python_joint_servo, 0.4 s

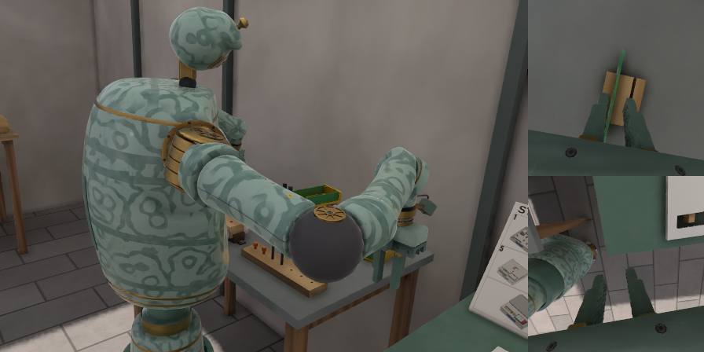R joints 80 70 -72 120 125 -116 -123, 400 -330 221, 0 0 -100, 50 -86 0, 26. L joints 45 97 -73 83 99 -74 132, 259 715 104, -15 31 -94, 90 43 0, 20. Torso joints 355. Base. Camera -17 -999 658, 24 92 -31, 97 -24 4
right.servo_j([1.391, 1.227, -1.257, 2.089, 2.187, -2.029, -2.148])
right.gripper.move(0.026)
left.servo_j([0.789, 1.687, -1.267, 1.448, 1.727, -1.300, 2.298])
left.gripper.move(0.020)
torso.move(0.355)
base.move(0.000, 0.000, 0.000)

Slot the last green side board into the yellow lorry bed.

right.servo_j([1.391, 1.226, -1.257, 2.088, 2.187, -2.030, -2.148])
left.servo_j([0.780, 1.669, -1.275, 1.435, 1.714, -1.280, 2.299])
